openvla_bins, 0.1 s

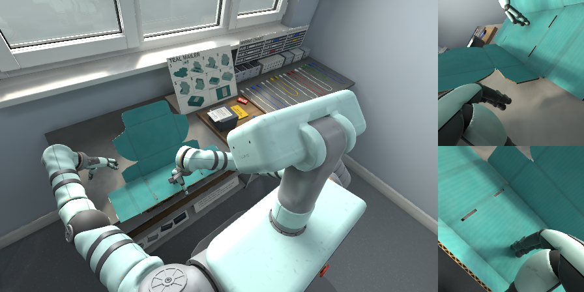R -156 167 872, 7 87 48, -60 -35 72, 81, tips 13 -12 103, 18 88 105, 3 87 106. L -459 105 856, -23 53 82, -79 38 -47, 81, tips 13 10 103, 18 -89 104, 3 -89 106. Base. Camera 1537, 14 -65 -75

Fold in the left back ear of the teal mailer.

128 128 128 128 128 128 255 128 128 128 128 128 128 128 129 127 129 127 129 128 128 128 255 128 128 128 128 128 128 128 128 128 128 128 128
